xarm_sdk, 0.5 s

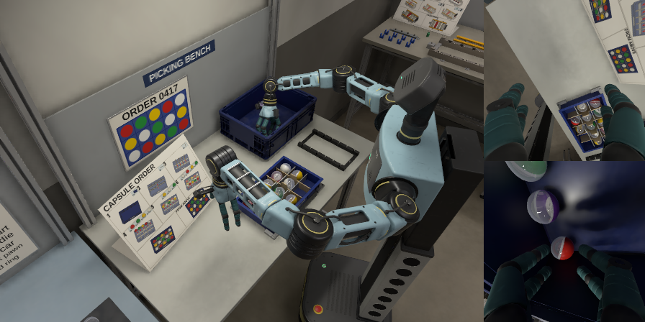R 534 -311 88, -9 42 -90, -59 -76 -29, 40, tips 19 -28 131, 19 28 132, -19 28 131, -19 -28 131. L 550 254 250, 0 0 -100, 64 -77 0, 112, tips 19 66 131, 19 -66 131, -19 -66 131, -19 66 131. Base. Camera 311 874 1160, 19 -66 -72, -96 -28 0
right.set_servo_cartesian([533.9, -311.1, 87.5, -162.2, 18.1, -32.0])
right.set_gripper_position(307)
right.move_thumb(18.8, -28.3, 131.2)
right.move_index(18.6, 28.3, 131.5)
right.move_middle(-18.6, 28.0, 131.4)
right.move_ring(-18.6, -28.1, 131.3)
left.set_servo_cartesian([550.4, 254.1, 249.7, -179.9, 0.0, 39.6])
left.set_gripper_position(850)
left.move_thumb(18.5, 65.8, 130.9)
left.move_index(18.6, -66.0, 131.0)
left.move_middle(-18.6, -65.7, 130.9)
left.move_ring(-18.6, 66.2, 131.0)
base.move(0.0, 0.0, 0.0)

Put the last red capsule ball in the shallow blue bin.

right.set_servo_cartesian([531.8, -311.0, 86.1, -156.3, 13.2, -22.5])
right.set_gripper_position(297)
right.move_thumb(18.8, -27.4, 131.2)
right.move_index(18.6, 28.4, 131.5)
right.move_middle(-18.6, 27.6, 131.3)
right.move_ring(-18.6, -27.1, 131.3)
left.set_servo_cartesian([550.3, 254.0, 249.8, -180.0, 0.0, 39.6])
left.move_index(18.6, -66.3, 130.8)
left.move_middle(-18.6, -65.5, 131.2)
left.move_ring(-18.6, 66.4, 131.0)
base.move(0.0, -0.1, 0.0)
